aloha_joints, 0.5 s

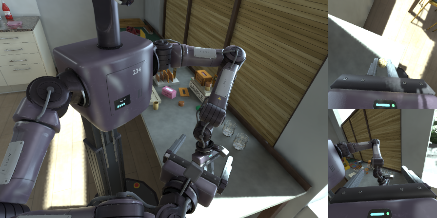R joints 53 48 -36 101 -60 49 -122, 464 -45 1326, -20 98 -7, 98 20 -6, 110. L joints 91 46 -116 121 -56 -30 -34, 438 142 990, 35 -7 -93, -21 -98 0, 25. Torso joints 872. Base. Camera 581 -358 1691, -49 62 -61, 75 66 6
[1.591, 0.805, -2.025, 2.110, -0.972, -0.525, -0.601, 0.23, 0.917, 0.835, -0.621, 1.762, -1.039, 0.854, -2.132, 1.00, 0.872, 0.000, 0.000, 0.000]

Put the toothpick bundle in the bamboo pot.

[1.593, 0.816, -2.027, 2.124, -0.971, -0.533, -0.601, 0.20, 0.909, 0.837, -0.612, 1.780, -1.034, 0.846, -2.122, 1.00, 0.872, -0.041, 0.026, 0.049]
